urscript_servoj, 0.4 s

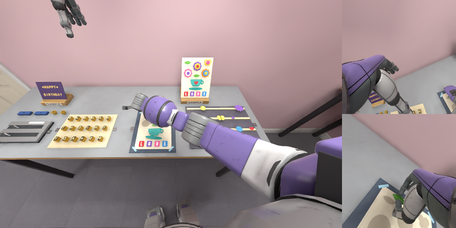R joints 57 -5 -58 49 4 -65 64, 567 43 33, -1 0 -100, 98 -18 -1, 5, tips 18 32 107, 18 60 108, 7 44 67, -10 41 59. L joints 99 34 -49 85 58 -103 36, 553 183 492, 0 0 -100, -100 0 0, 96, tips 15 12 123, 21 -106 124, 4 -106 125, -13 -107 122. Torso joints 533. Base. Head -11 52. Camera 86 -14 596, 61 -12 -78, -20 -98 0
servoj([0.9890, -0.0933, -1.0172, 0.8515, 0.0666, -1.1345, 1.1241]) # right
rq_move(241) # right
set_thumb([0.018, 0.032, 0.107]) # right
set_index([0.018, 0.060, 0.108]) # right
set_middle([0.007, 0.044, 0.067]) # right
set_ring([-0.010, 0.041, 0.059]) # right
servoj([1.7357, 0.5851, -0.8614, 1.4779, 1.0074, -1.7949, 0.6368]) # left
rq_move(0) # left
set_thumb([0.015, 0.012, 0.123]) # left
set_index([0.021, -0.106, 0.124]) # left
set_middle([0.004, -0.106, 0.125]) # left
set_ring([-0.013, -0.107, 0.122]) # left
set_torso([0.533])
set_base([0.000, 0.000, 0.0000])
set_head([-0.1983, 0.8994])

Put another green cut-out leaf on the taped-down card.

servoj([1.0400, -0.1472, -1.0958, 0.6884, 0.1174, -1.0339, 1.1733]) # right
rq_move(255) # right
set_thumb([0.017, 0.035, 0.105]) # right
set_index([0.019, 0.056, 0.107]) # right
